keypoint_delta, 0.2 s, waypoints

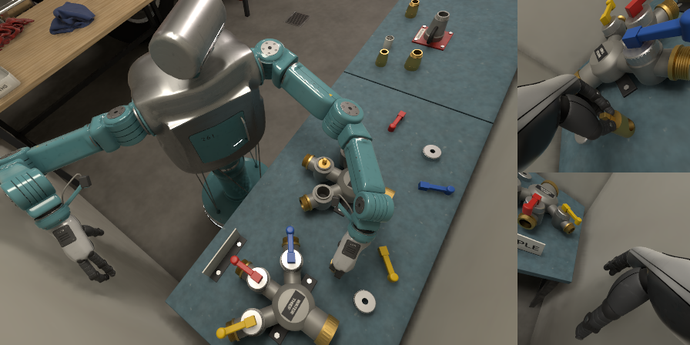R -468 636 163, 0 100 0, 47 0 -88, 96, tips 15 -12 123, 21 106 124, 4 106 125. L 126 807 158, -1 100 0, 47 0 88, 6, tips 15 -35 124, 24 -57 126, 6 -56 125. Base. Camera 878, -11 86 50, 99 12 0

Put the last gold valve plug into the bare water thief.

R501499500499501498500500499 L499499500498501494504501504t501487496i498507497m500505498 B500499500
